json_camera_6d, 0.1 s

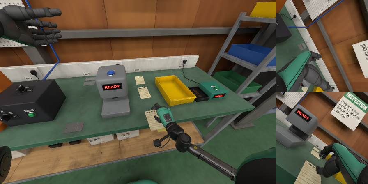R 101 126 581, -24 9 97, -20 -98 4, 32, tips 15 21 125, 24 69 126, 6 68 126, -10 40 66, -22 39 59. L -260 -223 300, 69 -47 55, 68 14 -72, 96, tips 15 12 123, 21 -106 124, 4 -106 125, -13 -107 122, -28 -104 102. Camera 534, 1 -76 -65
{"right": {"position": [0.101, 0.126, 0.581], "rotation": [-0.949, 0.186, -0.256, -0.203, -0.978, 0.041], "gripper": 0.032, "thumb": [0.015, 0.021, 0.125], "index": [0.024, 0.069, 0.126], "middle": [0.006, 0.068, 0.126], "ring": [-0.010, 0.040, 0.066], "little": [-0.022, 0.039, 0.059]}, "left": {"position": [-0.260, -0.223, 0.300], "rotation": [-0.263, -0.873, -0.410, 0.675, 0.137, -0.725], "gripper": 0.096, "thumb": [0.015, 0.012, 0.123], "index": [0.021, -0.106, 0.124], "middle": [0.004, -0.106, 0.125], "ring": [-0.013, -0.107, 0.122], "little": [-0.028, -0.104, 0.102]}}

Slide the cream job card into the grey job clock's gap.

{"right": {"position": [0.112, 0.158, 0.551], "rotation": [-0.942, 0.201, -0.267, -0.187, -0.979, -0.077], "gripper": 0.018, "thumb": [0.015, 0.031, 0.125], "index": [0.024, 0.062, 0.126], "middle": [0.006, 0.062, 0.126], "ring": [-0.010, 0.040, 0.066], "little": [-0.021, 0.039, 0.059]}, "left": {"position": [-0.261, -0.222, 0.301], "rotation": [-0.264, -0.874, -0.409, 0.676, 0.135, -0.725], "gripper": 0.096, "thumb": [0.015, 0.012, 0.123], "index": [0.021, -0.106, 0.124], "middle": [0.004, -0.106, 0.125], "ring": [-0.013, -0.107, 0.122], "little": [-0.028, -0.104, 0.102]}}
